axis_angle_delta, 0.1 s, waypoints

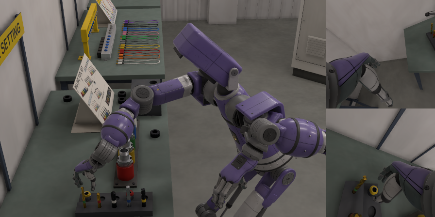R 678 -73 86, 0 0 -100, 61 -79 0, 46, tips 15 16 125, 24 77 126, 6 77 126, -10 41 66. L 335 429 322, 0 0 -100, -99 -17 0, 96, tips 15 12 123, 21 -106 124, 4 -106 125, -13 -107 122. Base. Camera 923 1281 1217, -34 -79 -50, -91 40 -1

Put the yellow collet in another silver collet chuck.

right position: 0.1 -0.1 -0.4; rotation: 0.03 -0.29 0.96 0.6; gripper: 4.6; thumb: 0.0 0.0 0.0; ring: 0.0 0.0 0.0
left position: -0.1 0.0 0.0
base: -0.1 0.0 0.0
